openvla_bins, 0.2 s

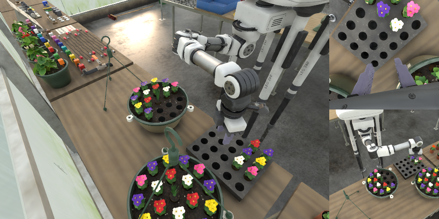R 202 87 598, 5 68 73, 14 72 -68, 42. Base. Camera 1557, -5 -68 -73

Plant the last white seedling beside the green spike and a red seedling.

158 150 127 129 127 128 98 128 128 128
